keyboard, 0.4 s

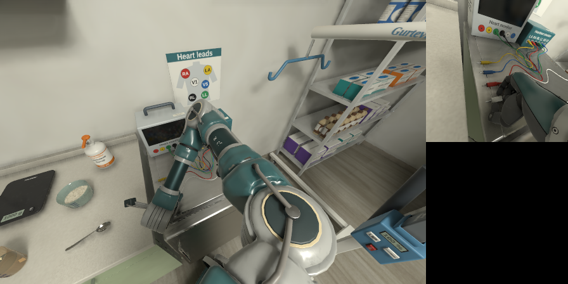R -198 624 259, -25 97 6, 21 -1 98, 11, tips 18 27 107, 18 63 108, 6 43 74, -10 40 66, -22 39 60. Base. Head -53 44. Camera 1471, 0 70 71, 100 0 0

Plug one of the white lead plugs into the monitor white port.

> x9 thumb 0 6 0 index 1 -6 0
